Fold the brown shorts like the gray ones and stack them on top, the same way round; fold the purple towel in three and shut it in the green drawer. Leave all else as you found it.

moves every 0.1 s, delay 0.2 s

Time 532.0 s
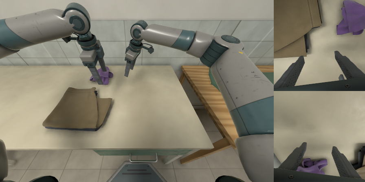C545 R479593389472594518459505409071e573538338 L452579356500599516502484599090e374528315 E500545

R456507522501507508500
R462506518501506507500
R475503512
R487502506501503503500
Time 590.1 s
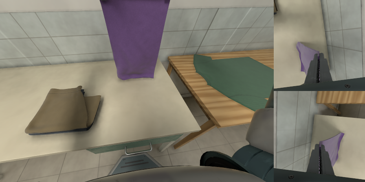C548 R533509388494588548511548413003e600493320 L467509379494588548490452587003e407485303 E492548

R504520472494500499500 L503521471494500499500e489504499
R503521471494500499500e513506498 L503522470494500499500
R503522470494499499500e514502494 L502523470493500499500
R503524469493499499500e514499490 L503524469493500499500
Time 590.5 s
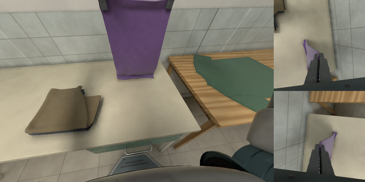C548 R534516379495590543511543410003e605495319 L468516371495590543489457590003e403486303 E492548

R504525468492500499500e513500491 L503525468492500499500
R504527467491500499500e512504495 L503526468492500499500
R504527467491500499500 L503527467491500499500
R504528467491500499500 L503529467491500499500
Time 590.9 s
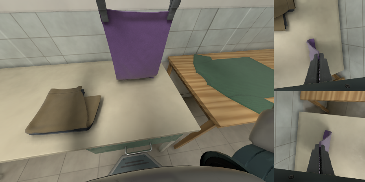C548 R535524370496593536512536408003e609495316 L469524362496593536489463592003e399488303 E492548

R504529467491500499500 L503529467490500499500
R505529466491500498500 L503529466490500499500
R505530466490500498500 L504530466490500499500
R504530465490500498500 L504530465491500499500
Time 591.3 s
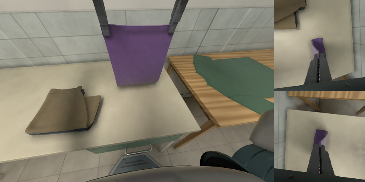C548 R536534360496596527512528405003e613499315 L470533351497596527489473596003e396492304 E492548

R504530466490500499500e509510500 L504531465491500499500
R504530465491500499500 L503530465491500499500
R504530465491500499500 L503531465490500499500
R504530465491500499500 L503530465490500498500e494513505
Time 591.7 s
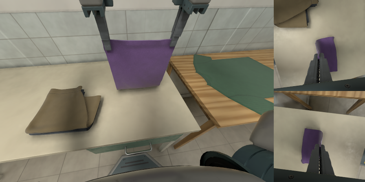C548 R537544349498598518512518402003e617502315 L472544341498598518488482598003e394495305 E492548

R504530466490500498500 L504530466490500498500
R505530466489500498500 L504530466489500498500
R504530466489500498500 L503530466489500499500
R504529467489500499500 L503529466489500499500
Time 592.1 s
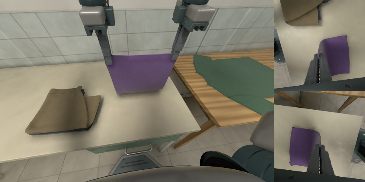C548 R539555337499600506513506401003e620506315 L473555329500600506488494599003e392499307 E492548

R504529467489500499500e505512503 L503529467489500499500
R504528468489500498500e505510502 L503528468489500499500
R504527469490500498500e504511503 L503527469490500498500
R504526469490500498500e504513504 L503527469490500498500
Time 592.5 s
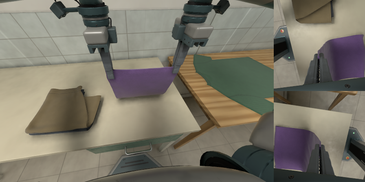C548 R540563328500600496512496401003e622510316 L474563320500600496488504599003e391504309 E492548

R504525470490500499500e504515504 L503526470490500498500
R504525471490500499500e504514504 L503525471490500499500
R503524472491500499500 L503524472491500499500
R503523474492500498500 L503523474491500499500
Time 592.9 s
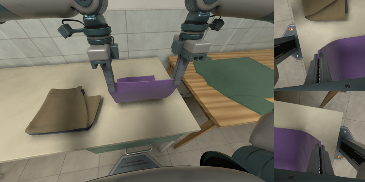C548 R541573318502599484512484402003e623514317 L475573310502599484488516598003e390510312 E492548

R503522474492500499500 L502522474492500499500
R503521476492500499500 L502521475492500499500e499517507
R503520477492500499500e502519507 L502520477493500499500e499514505
R503519478493500499500e501519507 L502519478493500499500
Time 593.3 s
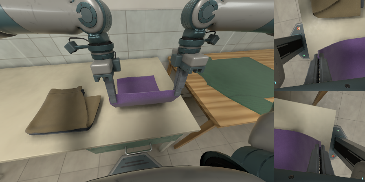C548 R543580310503597476512475404003e624518318 L476580302503597476488525596003e390515314 E492548

R502517479494500499500 L501518480493500499500
R502516481494500499500 L501516481494500499500
R502514483494500499500 L501515482494500499500
R501510488 L501510487
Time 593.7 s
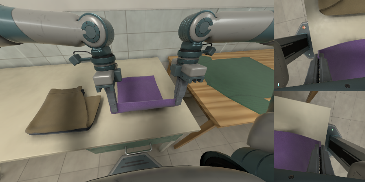C548 R543586305504595470512470405003e625523319 L477586296504595469489531594003e390519316 E492548

hold
hold
hold
hold
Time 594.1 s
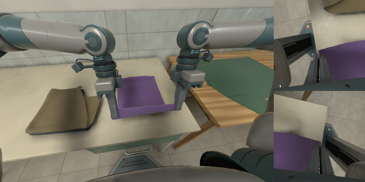C548 R543588302504594466512466407003e625525320 L477588293504594466489534593003e390522317 E492548

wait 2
B496500500
B485500500
R500499497 B470500500
B459500500
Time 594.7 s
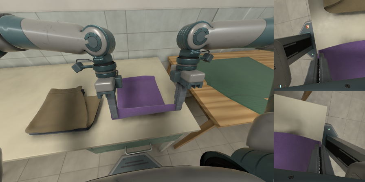C549 R544589301504594466512465407003e625525320 L477589293505594466489535593003e390521317 E492548

B458500500
B468500500
B485500500
hold
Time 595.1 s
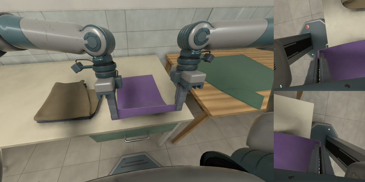C548 R543588302504594467512467406003e625525322 L477588294504594467489533594003e390522319 E492548

hold
hold
hold
hold
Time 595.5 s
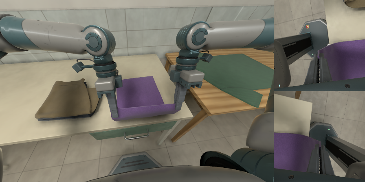C549 R543589302504594466512465407003e625525319 L477589293505594466489535593003e390522316 E492548

hold
hold
hold
hold
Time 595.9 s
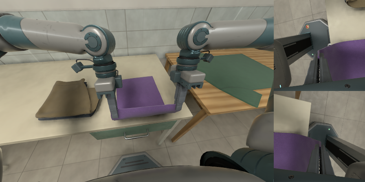C548 R543588302504594466512466407003e625525320 L477588294504594466489534593003e390522317 E492548

hold
R499499499 L499499499
R499499504 L499500504499500500500
R498500509498500499500 L498500509498500500500
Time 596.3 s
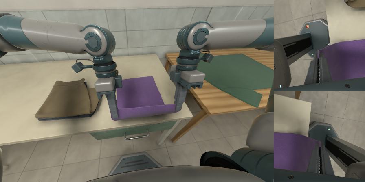C548 R543588302504594466512466407003e625525320 L477588293504594466489534593003e390522317 E492548

R497500514497500499500 L497501513497500500500
R496501517496500499500 L497501516497499499500
R496502519496500499500 L497502517496499499500
R497503520496500499500 L497502518496499499500
